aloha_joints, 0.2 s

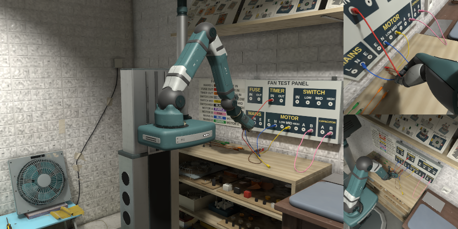R joints -89 28 130 -24 89, 39 536 154, -59 58 -56, 81 42 -41, 0, tips 14 41 125, 17 51 125, 7 45 63. Torso joints 660. Base. Camera 1015 -828 457, -75 65 -14, 66 75 -1
[-1.546, 0.494, 2.275, -0.426, 1.553, 0.00, 0.014, 0.041, 0.125, 0.017, 0.051, 0.125, 0.007, 0.045, 0.063, 0.660, 0.000, 0.000, 0.000]

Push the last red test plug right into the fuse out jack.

[-1.555, 0.493, 2.282, -0.427, 1.548, 0.00, 0.016, 0.054, 0.120, 0.018, 0.040, 0.122, 0.007, 0.045, 0.063, 0.660, 0.000, 0.000, 0.000]
